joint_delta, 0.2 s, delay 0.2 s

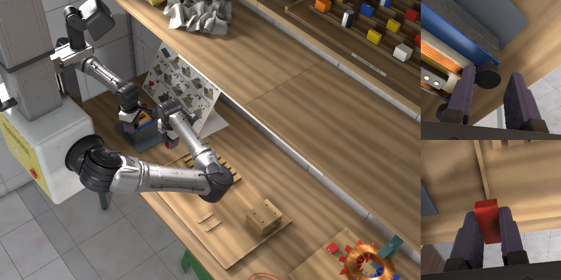R joints 60 30 -76 117 66 -100 84, 417 -78 153, 0 1 -100, -6 -100 -1, 20. L joints 65 39 -91 123 65 -87 22, 379 126 109, 0 0 -100, -89 -46 0, 33. Torso joints 387. Base. Camera -345 -1048 1544, 47 47 -74, 73 -68 3

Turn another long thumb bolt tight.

R500496500498500500502481 L509499507469515506465498 B500500499
